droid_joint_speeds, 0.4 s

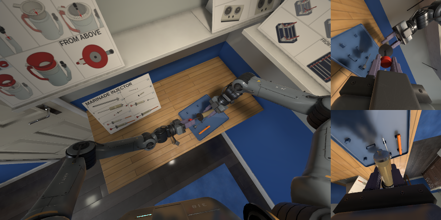R joints 78 56 -111 84 -58 27 11, 427 -317 149, -22 45 -87, -95 -31 8, 32. L joints 44 18 -104 88 19 0 98, 387 -192 172, 30 -94 -18, -56 -33 76, 30. Torso joints 786. Base. Head -9 69. Camera 215 -8 873, 36 -5 -93, -15 -99 0

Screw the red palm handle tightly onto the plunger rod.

[0.02, -0.11, -0.03, -0.12, -0.13, 0.08, 0.01, 1.00, 0.33, -0.13, -0.52, -0.04, 0.41, -0.13, -1.75, 1.00, 0.000, 0.000, 0.000, 0.000, 0.00, 0.00]
